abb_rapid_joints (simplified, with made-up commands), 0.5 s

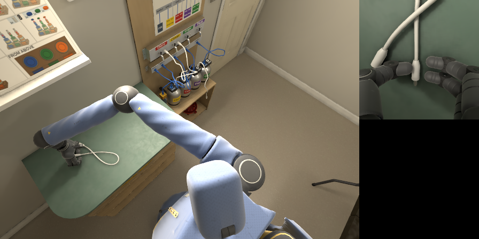R joints 98 -13 -116 65 -68 18 22, 801 284 809, 0 -1 -100, -84 54 0, 22, tips 0 -23 159, 15 21 160, -15 21 160. Torso joints 641. Base. Camera 154 76 1950, 33 -35 -88, -67 -74 5
MoveAbsJ [98.2,-12.6,-116.2,65.0,-67.7,18.3,22.1], v10, fine, tool0;
g_MoveTo 21.9;
Set_thumb [0.0,-23.1,159.1];
Set_index [15.2,21.3,160.0];
Set_middle [-15.2,21.3,159.9];
Set_torso [641.5];
Set_base [0.0,0.0,0.0];

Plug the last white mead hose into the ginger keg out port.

MoveAbsJ [97.9,-12.6,-116.3,65.1,-67.6,18.1,22.2], v10, fine, tool0;
g_MoveTo 21.8;
Set_thumb [0.0,-22.3,158.4];
Set_index [15.2,21.6,160.6];
Set_middle [-15.2,21.9,160.6];
